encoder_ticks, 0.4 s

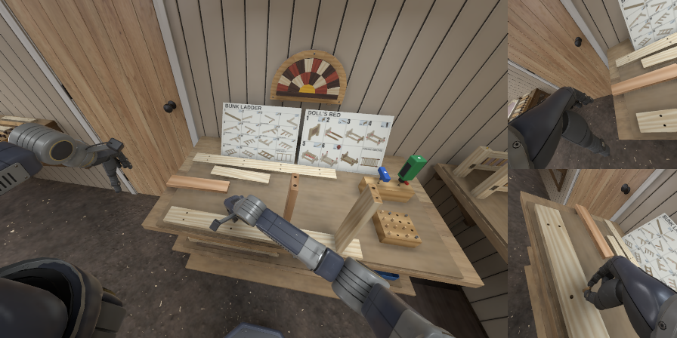R joints -9 41 -59 71 17 -58 27, 482 167 881, 4 3 -100, 76 65 5, 0, tips 16 36 124, 16 58 126, 7 45 64, -10 42 57, -22 42 52. L joints 96 98 -90 99 80 -55 31, 440 501 1095, 0 0 -100, -93 -38 0, 92, tips 15 8 124, 21 -97 127, 4 -102 125, -12 -102 122, -28 -101 104. Torso joints 652. Base. Head 10 44. Camera 114 18 1518, 71 13 -69, 18 -98 0
1945,2519,1380,2859,2241,1384,2358,0,16,36,124,16,58,126,7,45,64,-10,42,57,-22,42,52,3141,3164,1019,3171,2961,1418,2396,92,15,8,124,21,-97,127,4,-102,125,-12,-102,122,-28,-101,104,652,0,0,2048,2166,2545

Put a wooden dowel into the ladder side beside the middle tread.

1945,2519,1380,2859,2241,1384,2358,9,16,31,124,15,63,126,7,45,69,-10,42,61,-21,41,55,3141,3164,1019,3171,2961,1418,2395,92,16,8,124,21,-101,125,4,-102,125,-12,-102,121,-28,-101,105,652,0,0,2048,2166,2545
